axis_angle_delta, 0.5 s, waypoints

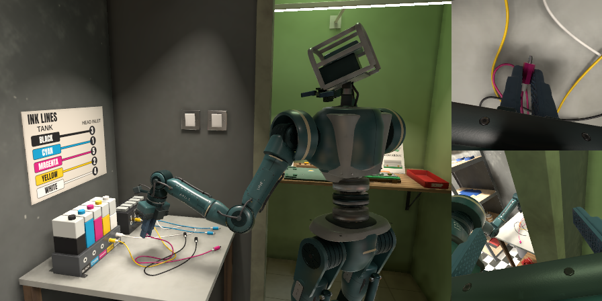R 355 -125 564, -2 99 -14, 100 2 0, 110. L 260 667 81, 14 27 -95, 46 -87 -18, 13. Base. Camera -783 850 570, 89 -42 -18, -43 -90 1

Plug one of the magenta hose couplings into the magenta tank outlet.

right position: 0.0 0.1 0.0
left position: 1.7 10.0 -2.0; rotation: -0.23 -0.30 0.93 25.5; gripper: 0.0
